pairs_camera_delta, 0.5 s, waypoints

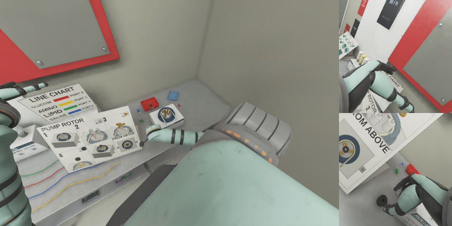R -123 143 732, 0 62 78, -42 -71 56, 27, tips 13 12 104, 13 66 105, 6 36 62. L -397 -77 316, 9 -63 77, 99 1 -11, 81, tips 13 10 103, 18 -89 104, 3 -89 105. Base. Head -45 52. Camera 724, 0 -62 -79

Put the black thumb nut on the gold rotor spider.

R: position x=-2 y=+28 z=+33 rotation rx=+0.4 ry=+0.0 rz=+0.1 grip=+1 index index_x=+0 index_y=+0 index_z=+0 middle middle_x=+0 middle_y=+0 middle_z=+0 | L: position x=+0 y=+0 z=+0 | head pan=+0.1 tilt=-0.1
